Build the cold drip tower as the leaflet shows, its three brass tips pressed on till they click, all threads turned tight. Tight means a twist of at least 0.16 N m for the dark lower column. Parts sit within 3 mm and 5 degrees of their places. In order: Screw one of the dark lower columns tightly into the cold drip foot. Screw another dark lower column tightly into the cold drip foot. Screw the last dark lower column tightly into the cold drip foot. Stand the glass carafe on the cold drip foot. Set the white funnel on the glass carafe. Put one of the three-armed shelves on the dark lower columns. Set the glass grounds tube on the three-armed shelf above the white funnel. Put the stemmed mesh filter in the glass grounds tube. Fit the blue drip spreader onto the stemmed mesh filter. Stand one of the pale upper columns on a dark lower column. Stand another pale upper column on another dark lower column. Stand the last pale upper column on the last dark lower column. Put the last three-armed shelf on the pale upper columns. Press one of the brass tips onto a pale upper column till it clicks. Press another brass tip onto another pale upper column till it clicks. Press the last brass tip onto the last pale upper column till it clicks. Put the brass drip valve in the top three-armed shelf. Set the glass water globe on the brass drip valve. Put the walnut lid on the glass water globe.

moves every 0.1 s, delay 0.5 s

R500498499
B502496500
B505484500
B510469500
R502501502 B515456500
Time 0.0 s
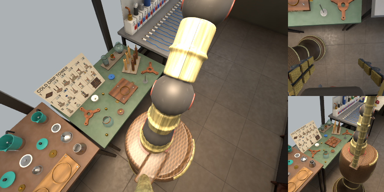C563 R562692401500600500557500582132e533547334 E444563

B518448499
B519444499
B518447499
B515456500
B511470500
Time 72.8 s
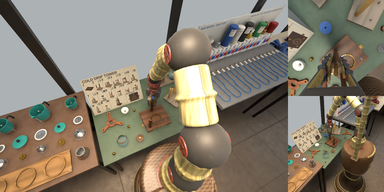C555 R514709383500600500590500457023e525555323 E477555

R502499501500559500500
R502499500500559499500
R502499500500559499500
R502499500500559499500
R502499500500555499500
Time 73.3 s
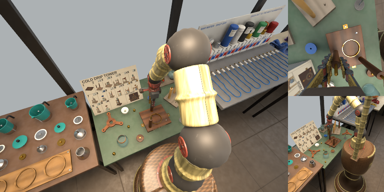C555 R514709383500600500508500400023e525555323 E477555

R502499500500537499500
hold
hold
hold
R501499499500500500500
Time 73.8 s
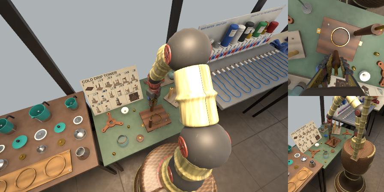C555 R514709383499600500419499441023e525555323 E477555

hold
hold
hold
R501499499500500500500
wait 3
R501499499500499500510
R501499500501498500509
R502499500501497500500
R502499500500492500500
R501498499500474500500
R500498499500454500500
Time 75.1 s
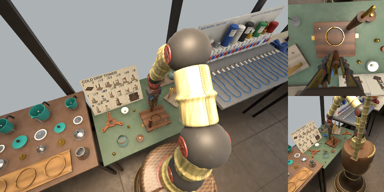C555 R513709383499600500408499462023e525555323 E477555

R500498499500443500500
R500499499500441500500
R500499499500441500500
R501499499500441500500
R501498499500441501500
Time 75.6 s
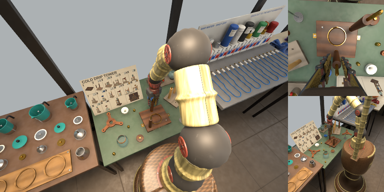C555 R514709383500600500415500447032e525555323 E477555

R501498499500441501500
R500498499500441501500
R500499500500441500500
R501499500500441500500
R501499499500441500500
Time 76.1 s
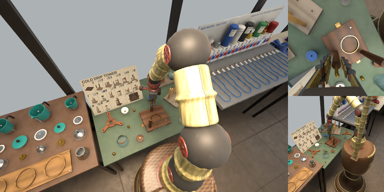C555 R514709383500600500500500400032e525555323 E477555

R501498499500441501500
R500498499500441501500
R500498499500441500500
R500499499501440500500
R501499499500440500500
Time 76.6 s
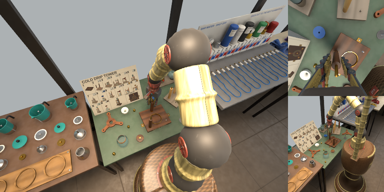C555 R514709383500600500586500449032e525555323 E477555

R501499499500441500500
R501498500500441500500
R500498499500441501500
R500498499500441501500
R501499499500441500500
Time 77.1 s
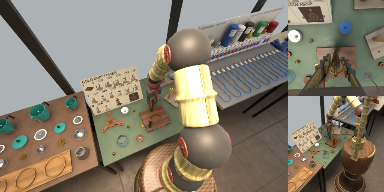C555 R513709383500600500588500548032e525555322 E477555

R501499499500441500500
R500499499500441500500
R500498499500441501500
R501498499500441501500
R501498499500441501500
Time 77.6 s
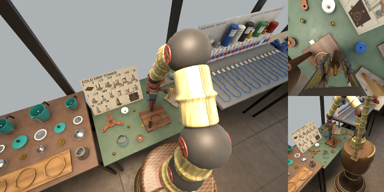C555 R513709383500600500503500600032e525555322 E477555

R501499499501444500500
R500499499501463500500
hold
hold
hold
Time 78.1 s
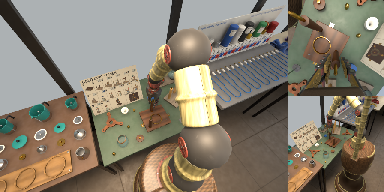C555 R514709383500600500416500554032e525555322 E477555

R501498500500500500484
R501498500500501500500
R501498499500503500500
R500499499500508500500
R500499499500526500500
R501499499500546500500
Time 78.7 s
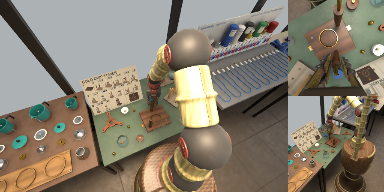C555 R514709383500600500400500504032e525555322 E477555

R501499499500557500500
R501499499500559500500
R501499499500559500490
R501499499500559500500
R500499500500559500500
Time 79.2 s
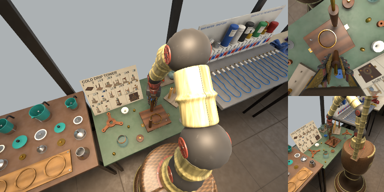C555 R514709383500600500402500519024e525555322 E477555

R500499500500559500500
R500499500500559500500
R500499500500560500500
R500499500500560500500
R500499500500559500500
